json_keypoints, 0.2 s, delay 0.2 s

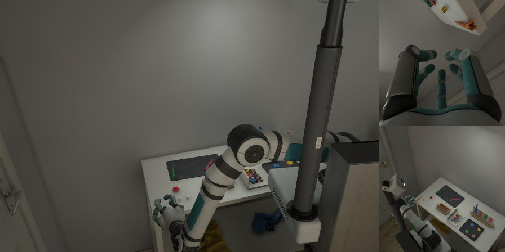R 223 617 903, 94 31 -11, -28 93 22, 37, tips 0 -30 146, 23 -8 145, 15 20 146, -14 19 146, -24 -7 145. Base. Camera -698 543 1733, 89 -4 -46, -7 -100 -4
{"arm": {"points": [110.1, 579.7, 916.8, 231.2, 590.9, 896.8, 215.2, 643.7, 909.4], "thumb": [0.0, -30.2, 146.0], "index": [23.3, -7.9, 145.4], "middle": [14.8, 19.9, 145.7], "ring": [-14.0, 19.4, 145.6], "little": [-23.7, -7.5, 145.4]}, "base": [0.0, 0.0, 0.000]}

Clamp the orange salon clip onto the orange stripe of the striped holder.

{"arm": {"points": [109.2, 579.3, 905.5, 230.3, 590.9, 885.6, 214.6, 642.7, 898.0], "thumb": [0.0, -27.1, 146.3], "index": [24.9, -7.6, 145.8], "middle": [15.3, 21.0, 146.0], "ring": [-15.5, 21.1, 145.5], "little": [-24.8, -8.3, 145.8]}}
